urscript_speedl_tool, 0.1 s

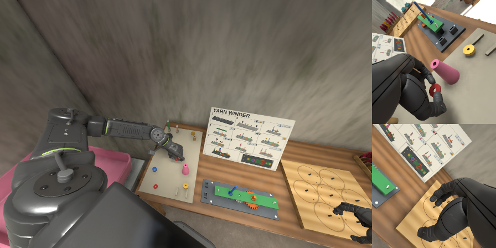R 494 488 44, 0 100 0, 8 0 100, 48, tips 13 9 105, 20 70 105, 6 70 105, -9 34 55, -18 33 50. L -50 613 328, 0 100 0, -96 0 27, 9, tips 15 -23 91, 15 -53 92, 5 -37 55, -8 -35 49, -18 -34 44. Base. Camera 699, 0 72 70, 100 0 0

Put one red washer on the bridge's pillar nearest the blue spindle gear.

speedl(in_tool([0.000, 0.000, 0.000, 0.00, 0.00, 0.00]), a=5) # right
rq_move(103) # right
set_thumb([0.000, 0.000, 0.000]) # right
set_index([0.000, 0.000, 0.000]) # right
set_middle([0.000, 0.000, 0.000]) # right
set_ring([0.000, 0.000, 0.000]) # right
set_little([0.000, 0.000, 0.000]) # right
speedl(in_tool([0.074, -0.212, -0.028, 0.00, 0.00, 0.00]), a=5) # left
rq_move(255) # left
set_thumb([0.000, 0.000, 0.000]) # left
set_index([0.000, 0.000, 0.000]) # left
set_middle([0.000, 0.000, 0.000]) # left
set_ring([0.000, 0.000, 0.000]) # left
set_little([0.000, 0.000, 0.000]) # left
set_base([0.000, 0.000, 0.00])
